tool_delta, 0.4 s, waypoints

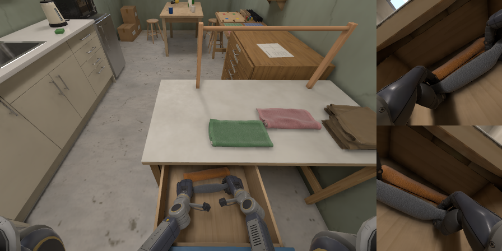R 197 811 291, -15 97 20, -1 -20 98, 14, tips 15 31 124, 22 59 127, 5 60 128, -14 62 124, -28 88 110. L 12 811 273, 15 97 20, 1 20 -98, 11, tips 15 -33 124, 21 -58 127, 2 -59 127, -13 -58 124, -31 -61 112. Base. Head 0 48. Camera 1415, 0 74 67, 100 0 0

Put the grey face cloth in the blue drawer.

R501501496500501500552t501476501i498528498m499527497r502525497l501500500 L500502498500501500555t500525500i500472498m502473498r501472498l503472497 B500500500 E500500
